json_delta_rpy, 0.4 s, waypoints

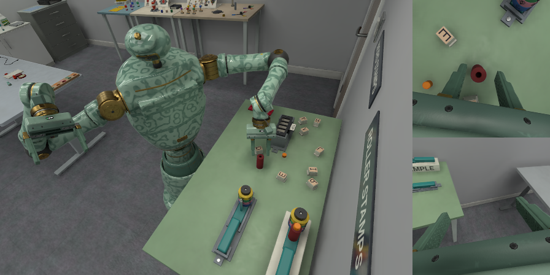R 376 -402 386, 87 3 -49, 25 -88 40, 110. L 510 216 101, 29 -20 -94, -58 -82 -1, 48. Base. Camera 962 -195 805, -66 27 -70, 48 87 -12

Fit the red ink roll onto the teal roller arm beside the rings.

{"right": {"position": {"x": 0.6, "y": -0.6, "z": -0.4}, "rotation": {"roll": 0.0, "pitch": 0.0, "yaw": -0.1}}, "left": {"position": {"x": -1.8, "y": 3.0, "z": -3.1}, "rotation": {"roll": -0.3, "pitch": 0.1, "yaw": 0.2}}}
